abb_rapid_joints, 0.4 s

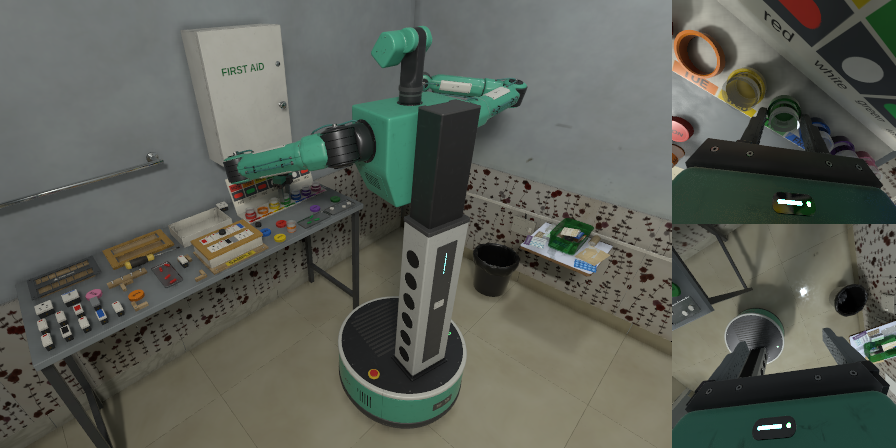R joints 105 80 -94 131 -81 97 -127, 404 -363 1075, 0 0 -100, -1 -100 0, 110. L joints 68 41 -88 86 -105 77 -94, 628 245 798, -1 -1 -100, 64 -77 0, 50. Torso joints 654. Base. Camera -867 780 1605, 75 -40 -53, -49 -87 -3
T_ROB_R: MoveAbsJ [105.4,79.6,-93.5,131.3,-80.6,96.8,-127.3], vmax, fine, tool0;
T_ROB_R: g_MoveTo 110.0;
T_ROB_L: MoveAbsJ [68.2,40.5,-87.7,85.6,-105.3,76.8,-94.0], vmax, fine, tool0;
T_ROB_L: g_MoveTo 49.9;
Set_torso [654.2];
Set_base [0.0,0.0,0.0];

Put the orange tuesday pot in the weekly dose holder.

T_ROB_R: MoveAbsJ [105.4,79.6,-93.5,131.4,-80.6,96.8,-127.3], vmax, fine, tool0;
T_ROB_L: MoveAbsJ [69.8,42.3,-87.0,88.8,-104.4,78.9,-92.9], vmax, fine, tool0;
Set_base [0.0,0.2,0.0];
